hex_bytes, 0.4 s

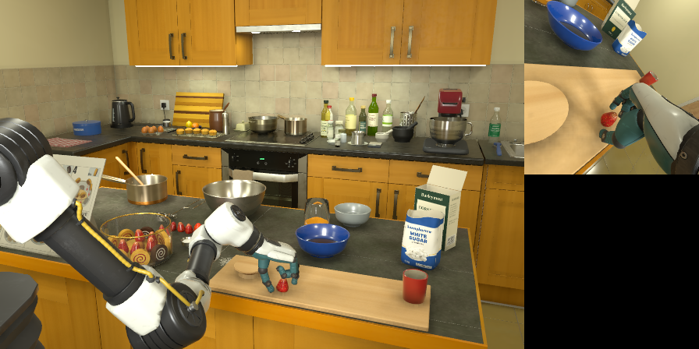R 43 526 978, 15 99 5, 94 -16 31, 28, tips 15 17 124, 15 76 125, 6 44 74, -10 40 66, -21 39 59. Base. Camera 557, 0 25 97, 100 1 0

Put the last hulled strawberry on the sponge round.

800800800800800800CD17F78477FF7FF7BF800800800800800800800800800800800800800
